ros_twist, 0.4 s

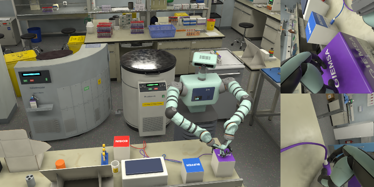R 539 -9 38, 50 0 -87, -1 100 0, 5, tips 16 26 90, 16 49 91, 5 38 52. L 645 -2 152, 32 33 -89, -42 89 17, 19, tips 14 -17 90, 14 -60 90, 5 -37 62. Base. Camera 1903 -751 1427, -86 11 -50, 13 99 -1

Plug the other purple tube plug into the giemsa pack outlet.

right_twist: {linear: {x: 0.016, y: -0.002, z: 0.000}, angular: {x: 0.00, y: 0.00, z: 0.00}}
right_gripper: {position: 0.000}
right_thumb: {thumb_x: 0.000, thumb_y: 0.000, thumb_z: 0.000}
right_index: {index_x: 0.000, index_y: 0.000, index_z: 0.000}
right_middle: {middle_x: 0.000, middle_y: 0.000, middle_z: 0.000}
left_twist: {linear: {x: 0.000, y: 0.000, z: 0.000}, angular: {x: 0.00, y: 0.00, z: 0.00}}
left_gripper: {position: 0.021}
left_thumb: {thumb_x: 0.000, thumb_y: 0.000, thumb_z: 0.000}
left_index: {index_x: 0.000, index_y: -0.003, index_z: 0.001}
left_middle: {middle_x: 0.000, middle_y: 0.000, middle_z: 0.000}
cmd_vel: {linear: {x: 0.000, y: 0.000}, angular: {z: 0.000}}
